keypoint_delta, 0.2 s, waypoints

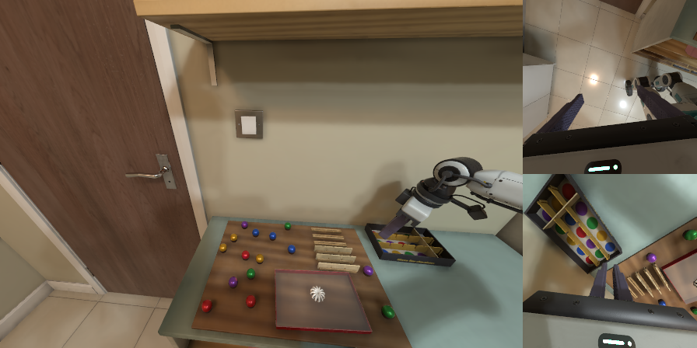R 398 440 389, -15 97 19, -77 1 -63, 14. L -445 333 -46, 0 100 0, 93 0 36, 128. Base. Head -21 30. Camera 529, 0 50 87, 100 0 0

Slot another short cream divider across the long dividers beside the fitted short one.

R454500502481500493494500481 L500500500 B500500500 E500500
